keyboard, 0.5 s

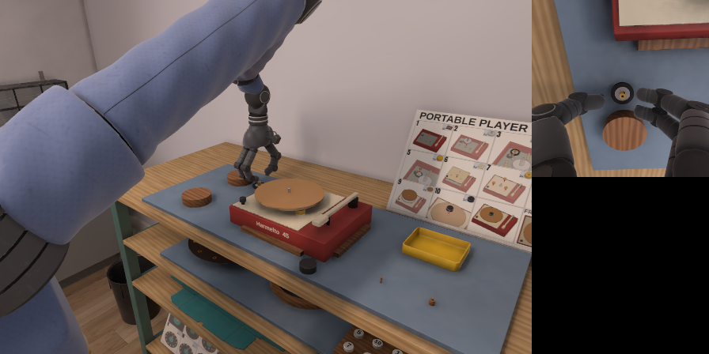R -33 459 1099, -1 100 0, -72 -1 -69, 44, tips 0 -34 158, 15 32 160, -15 33 160. Base. Camera 506, -1 39 92, 100 3 0

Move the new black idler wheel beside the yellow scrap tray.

> a4 f12 s1 x2 thumb 0 1 0
